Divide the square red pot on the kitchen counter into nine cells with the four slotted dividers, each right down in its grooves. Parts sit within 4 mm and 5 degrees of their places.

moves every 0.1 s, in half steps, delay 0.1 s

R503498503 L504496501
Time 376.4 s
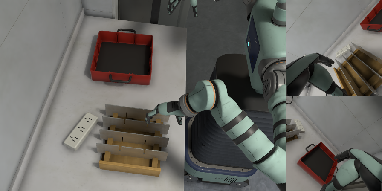C554 R552659465500600500401500510080t513490603i518589604m503590605e580617537 L532683361500600500599500490081t513510603i518411604m503411605e607658308

B505502500
B516506500
B527509500
R488502497 B529509500
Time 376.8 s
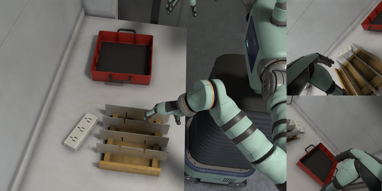C554 R549659464500600500401500510080t513490603i518589604m503590605e577617537 L529682360500600500599500490081t513510603i518411604m503411605e604657307

B520506500
hold
hold
hold
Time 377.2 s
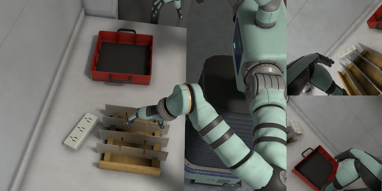C554 R538660462501600500401501510080t513490603i518589604m503590605e568617535 L519684358501600500599499490081t513510603i518411604m503411605e596658305

L506496502
hold
hold
hold
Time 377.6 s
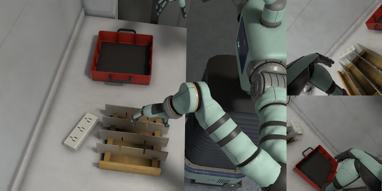C554 R540659462500600500401500510080t513490603i518589604m503590605e569617535 L521683358500600500599500490081t513510603i518411604m503411605e596657305

R508494502
hold
hold
hold
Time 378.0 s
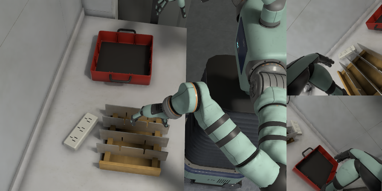C554 R541659462500600500401500510080t513490603i518589604m503590605e569617535 L521683358500600500599500490081t513510603i518411604m503411605e596658305

Li501500500
Lm501500500
Li502500500m502500500
hold
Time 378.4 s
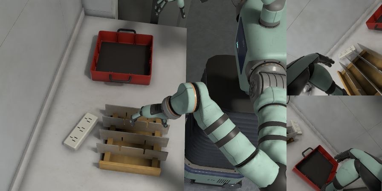C554 R540659462500600500401500510080t513490603i518589604m503590605e569617535 L521683358500600500599500490081t513510603i519411604m504411605e596657305

hold
hold
hold
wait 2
L501500496497506495500
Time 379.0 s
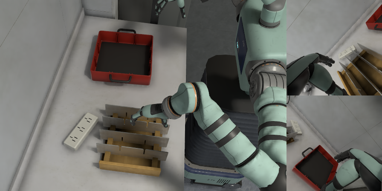C554 R540659462500600500401500510080t513490603i518589604m503590605e569617535 L521683358500600500599500490081t513510603i520411604m505411605e596657305

L499508489494516490500e489506501
L496516484492528483500e484516504
L494522482491542479500e476518506
L493524481492556475500e469516508
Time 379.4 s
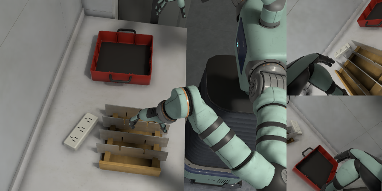C554 R540659462500600500401500510080t513490603i518589604m503590605e569617535 L520686355510599495596489474081t513510603i520411604m505411605e594659306

L490524483496568476500e464514511
L487522488501578482500e457514515
L485518496507586488500e447516519
L479512501514588495500e449512520
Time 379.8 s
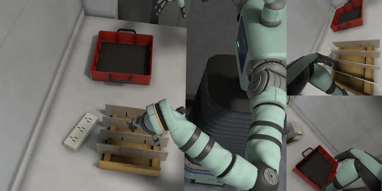C554 R540659462500600500401500510080t513490603i518589604m503590605e569617535 L517692351520597485566475429081t513510603i520411604m505411605e586662308

L474508503520584503500e453506521
L475500508522576510500e457504522
L478496511523566514500e457500522
L480494511521552514500e464498519
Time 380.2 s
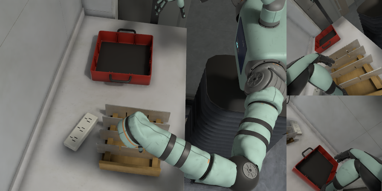C554 R540659462500600500401500510080t513490603i518589604m503590605e569617535 L511694352509599491513490401081t513510603i520411604m505411605e576663312

L485494509515536512500e471496515
L490494506508522508500e487498509
L497496503503508505500
hold
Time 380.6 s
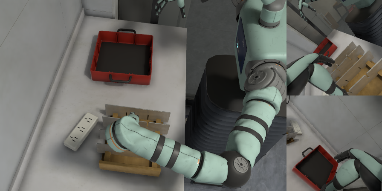C554 R540659462500600500401500510080t513490603i518589604m503590605e569617535 L507694354501600500489500401081t513510603i520411604m505411605e571662315

hold
hold
hold
L503494503
L505492503
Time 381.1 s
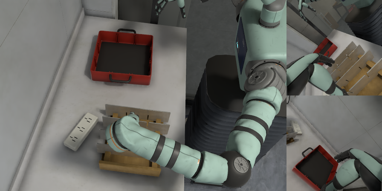C554 R540659462500600500401500510080t513490603i518589604m503590605e569617535 L507694354500600500489500401081t513510603i520411604m505411605e571662315

hold
hold
hold
R506492502 L502500501t500496501i500507501m500504500
R508482502 L501504502t500491501i500513501m500510500
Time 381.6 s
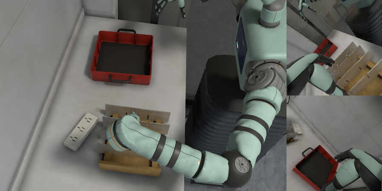C554 R540659462500600500401500510080t513490603i518589604m503590605e569617535 L508693354500600500489500401081t513510603i520411604m505411605e571662315

R510472501 L503510503t500488501i500513500m500512500
R515466500 L504514501t500487500i500511500m500512500
R516458500 L502518501t500489500i500512500m500512500
R518454501 L502522501t500489500i500512500m500512500
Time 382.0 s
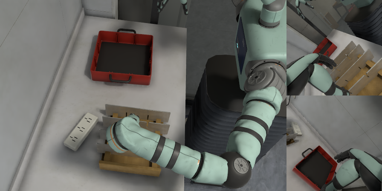C554 R542654462500600500401500510080t513490603i518589604m503590605e570614535 L508696354500600500489500401060t513498605i520426605m505423605e572663315

R518452501 L502522501t500488500i500512500m500512500
R518452501 L504522501t500489500i500505500m500512500
R516454500 L503520503t500490500i500505500m500505500
R516454500 L501520502t500497500m500505500
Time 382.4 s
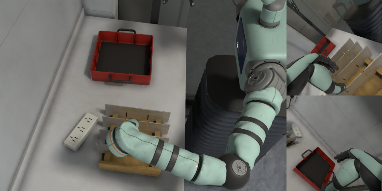C554 R545644462500600500401500510080t513490603i518589604m503590605e574609534 L508702354500600500489500401033t513484605i520440605m505438605e572666314

R518452501 L502522501t500497500i500503500
R519452499 L502522501t500494498i500504499m500505499
R519454499 L501520502t500498500i500501500m500501500
R518454501 L503520503
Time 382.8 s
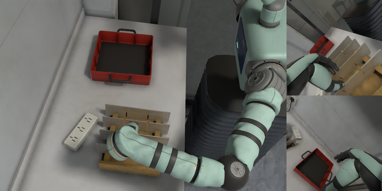C554 R549634461500600500401500510080t513490603i518589604m503590605e579604533 L507707354500600500489500401022t513478604i520444605m505443605e572669315

R516456502 L504518501
R514462502 L502516501
R512472501 L501512502
R508480500 L501506502
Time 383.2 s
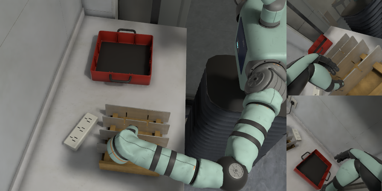C554 R552625461500600500401500510080t513490603i518589604m503590605e583600531 L507712354500600500489500401022t513478605i520444605m505443605e572672315

R506488502
hold
hold
hold
hold
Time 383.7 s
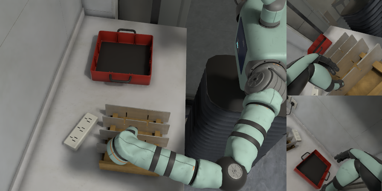C554 R553623461500600500401500510080t513490603i518589604m503590605e584599531 L507713354500600500489500401022t513478605i520444605m505443605e572672315

R503496503
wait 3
L505514503
L509532505t500497500i500502500m500502500
L508540502t500495499m500502499
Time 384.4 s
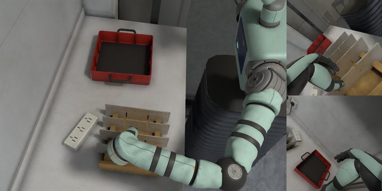C554 R553623461500600500401500510080t513490603i518589604m503590605e584599531 L508715354500600500489500401022t513478605i520444605m505443605e573673315

L505542503t500498500i500502500m500502500
L503536503t500498500m500501500
L503522503t500495498i500503499m500503499
L504508501t500499500i500501500m500501500
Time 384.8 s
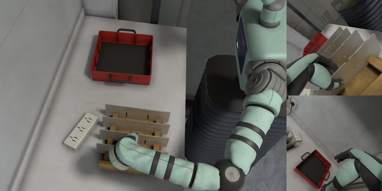C554 R553623461500600500401500510080t513490603i518589604m503590605e584599531 L508725355500600500489500401016t513474604i520446605m505446605e573678316

L502500501t500497499i500502499m500502499
Lt501494498i499503499m500503499
Lt500498501i500503501m500504501
Li500502501m500503501
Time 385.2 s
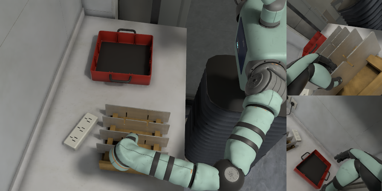C554 R553623461500600500401500510080t513490603i518589604m503590605e584599531 L508726355500600500489500401008t513469603i519449604m505449604e574679316

Lt499500502i501503501m500503501
Lt500496500i500506500m500505500
Lt500495500i500506500m500505500
Lt500494500i500506500m500505500
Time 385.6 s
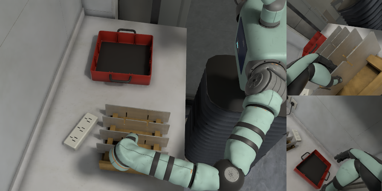C554 R553623461500600500401500510080t513490603i518589604m503590605e584599531 L508726355500600500489500401002t513468605i520453606m505453605e574679316

Lt500497499i500502499m500501499
Lt501493497i499503498m500502498
Lt501489495i498505497m499504497
L504490501
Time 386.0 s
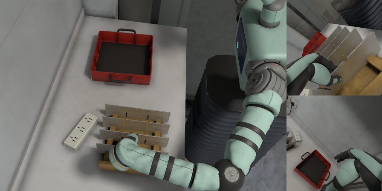C554 R553623461500600500401500510080t513490603i518589604m503590605e584599531 L508726355500600500489500401000t513467605i520455606m506455605e574679316

L504480501t501489496i499506498m500505498
R505496503 L503462503i499506498m500505498
L503442503
L501420502
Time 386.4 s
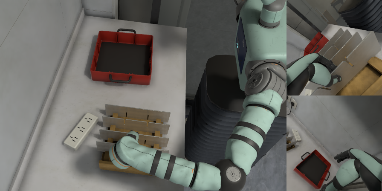C554 R553623461500600500401500510080t513490603i518589604m503590605e584599531 L509720355500600500489500401000t513466604i521455605m505455605e574677315

L501408502
L501420502
L504442501
L504468501
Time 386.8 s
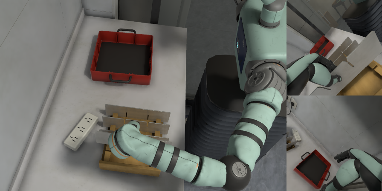C554 R553623461500600500401500510080t513490603i518589604m503590605e584599531 L508705355500600500489500401000t513466604i520455605m505455605e573668314

hold
hold
L501496502
L501494504
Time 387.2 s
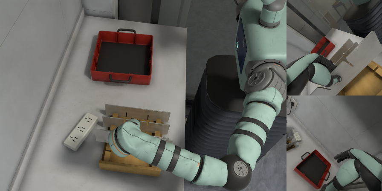C554 R553623461500600500401500510080t513490603i518589604m503590605e584599531 L509702354500600500489500401000t513466604i520455605m505455605e573666314

L501490519499500502500
L500488537
L497488559
L495488581501498502500
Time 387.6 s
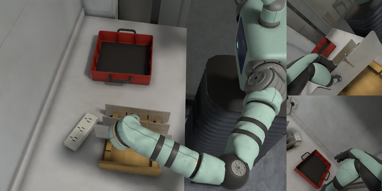C554 R553623461500600500401500510080t513490603i518589604m503590605e584599531 L508700360500600500489500401000t513466604i520455605m505455605e572667315

L493492597503498505500
L492494608503498505500
L491496610503498503500
L491496610503498503500
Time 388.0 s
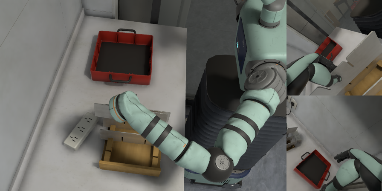C554 R553623461500600500401500510080t513490603i518589604m503590605e584599531 L505700381497600501490500400000t513466604i520455605m505455605e564670321

L493496612503498505500
L493496612503496505500
L493496612503496505500
L491496611503498505500
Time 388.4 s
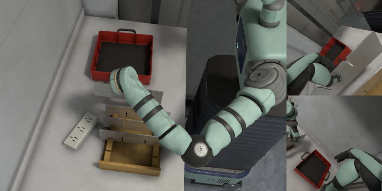C554 R553623461500600500401500510080t513490603i518589604m503590605e584599531 L503700405495600502492502400000t513466604i520455605m505455605e553674332

L491496611503498505500
L491496610503498505500
L493496610505498505500
L493496610505496505500
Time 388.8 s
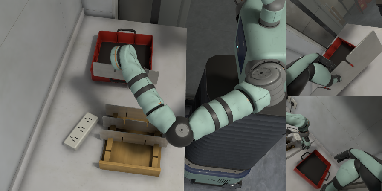C554 R553623461500600500401500510080t513490603i518589604m503590605e584599531 L500700429493600503493503400000t513466604i520455605m505455605e543676348

L491500610
L491506610503498505500
L492512601503498505500
L493516587503498505500
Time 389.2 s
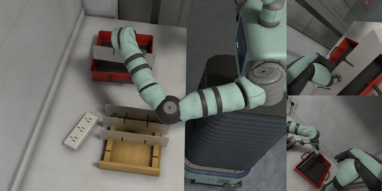C554 R553623462500600500401500510080t513490603i518589604m503590605e584599531 L498702453490599505495504400000t513466604i520455605m505455605e537676367

L497514565503498505500
L499510543
L501504521
hold
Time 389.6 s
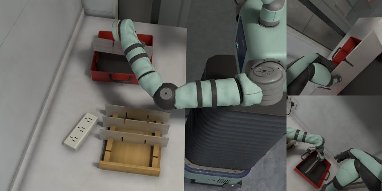C554 R553623462500600500401500510080t513490603i518589604m503590605e584599531 L496705466489599505496505400000t513466604i520455605m505455605e536677380

hold
hold
hold
hold
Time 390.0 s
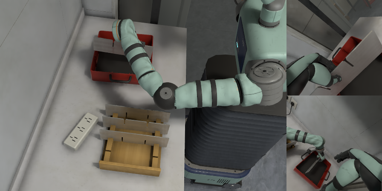C554 R553623462500600500401500510080t513490603i518589604m503590605e584599531 L496705466488599506496505400000t513466604i520455605m505455605e536677381

L501496496
hold
Lt502490496m499506497
R502498499
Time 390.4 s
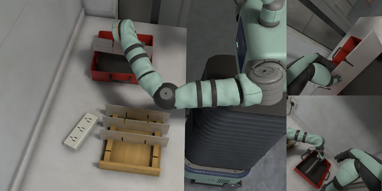C554 R553623462500600500401500510080t513490603i518589604m503590605e584599531 L496705466488599506496505400000t513466604i520455605m505455605e536678380

hold
hold
L504504499504500501500
L506512500506498502500
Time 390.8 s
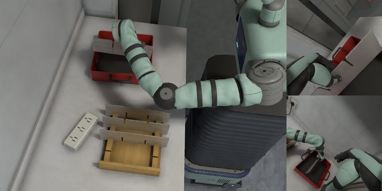C554 R553623462500600500401500510080t513490603i518589604m503590605e584599531 L496705466488599506496506400000t513467604i520455605m504455605e536678380

L505518497504498501500
L502520499502500501500
L504520499
L506516500501500498500
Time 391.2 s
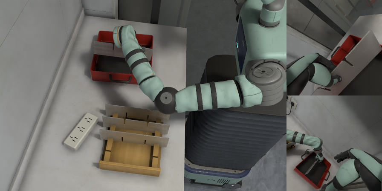C554 R553623462500600500401500510080t513490603i518589604m503590605e584599531 L496710466488599509497508400000t513467604i520455605m504455605e537681379

L506512500500500494500
L504510499500500492500
L502510499500500492500
L502514499498500491500
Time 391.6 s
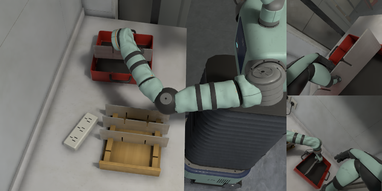C554 R553623462500600500401500510080t513490603i518589604m503590605e584599531 L496713466492599509497509400000t512467604i520456605m504456605e537683380

L498520499498500491500
L496522499500500494500
L496516499
hold
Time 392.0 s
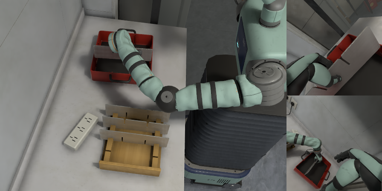C554 R553623462500600500401500510080t513490603i518589604m503590605e584599531 L496716466497600509497509400000t513466604i520456605m504456605e538684382

L501506498498500499500
hold
L501504498
L501494498
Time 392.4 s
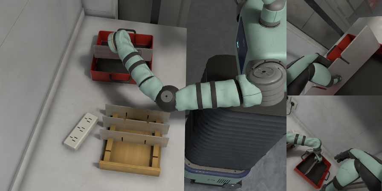C554 R553623462500600500401500510080t513490603i518589604m503590605e584599531 L496716466497600508497508400000t514466604i520456605m504456605e538684383

L501482498
L501468498501502504500
L505460497501504511500
L509468498501504513500
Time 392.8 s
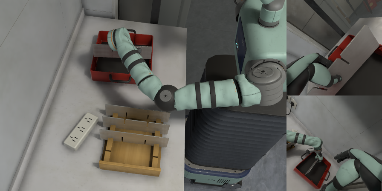C554 R552623462500600500401500510080t513490603i518589604m503590605e584599531 L495712466495600508496508400000t514467604i520455605m504455605e537682382

L507482498501504513500
L502492499502502509500
hold
L502496499
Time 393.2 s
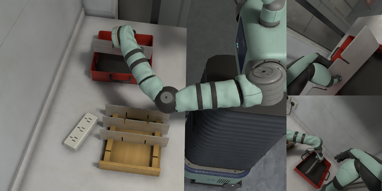C554 R553623462500600500401500510080t513490603i518589604m503590605e584599531 L496710466488599510494509401000t514467604i520455605m504455605e537682380

Lt500490496i498506497
hold
L504500499499502502500
L506506500499504504500
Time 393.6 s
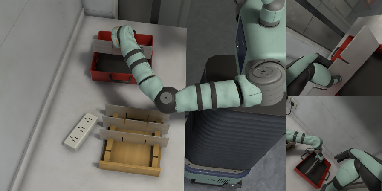C554 R553623462500600500401500510080t513490603i518589604m503590605e584599531 L496710466488599510493509401000t513467604i520456605m504456605e537682379

L504514499
L504520499
L506520500
L507516498499500498500
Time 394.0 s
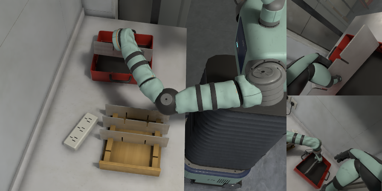C554 R553623462500600500401500510080t513490603i518589604m503590605e584599531 L497714466487599509492508401000t513467604i520456605m504456605e538684379

L505510497500502494500
L502508499500500492500
L502508501500500492500
L502510501500500492500
